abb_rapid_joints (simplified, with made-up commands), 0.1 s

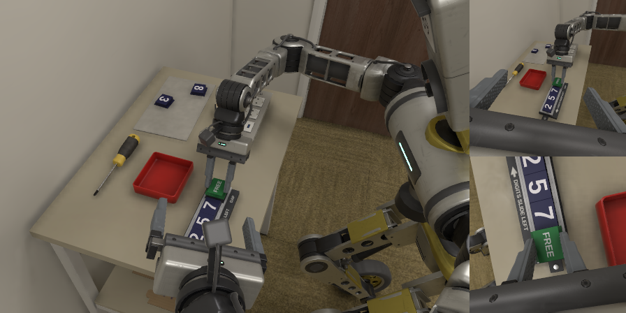R joints 83 39 -78 102 -90 74 -9, 472 -65 53, 14 41 -90, 94 -33 0, 35. L joints 79 49 -36 75 -49 90 -65, 486 210 314, 7 -95 -32, -95 4 -30, 110. Torso joints 218. Base. Camera 469 507 745, -4 -69 -72, -100 2 4
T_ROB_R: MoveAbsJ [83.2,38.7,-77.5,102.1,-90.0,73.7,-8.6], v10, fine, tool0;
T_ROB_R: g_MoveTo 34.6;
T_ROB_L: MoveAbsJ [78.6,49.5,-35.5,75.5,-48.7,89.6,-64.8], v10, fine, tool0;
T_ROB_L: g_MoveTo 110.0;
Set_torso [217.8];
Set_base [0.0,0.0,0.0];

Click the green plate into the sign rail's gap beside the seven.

T_ROB_R: MoveAbsJ [83.0,38.5,-77.6,101.8,-90.2,73.6,-8.8], v20, fine, tool0;
T_ROB_R: g_MoveTo 22.6;
Set_base [-0.1,0.0,0.0];
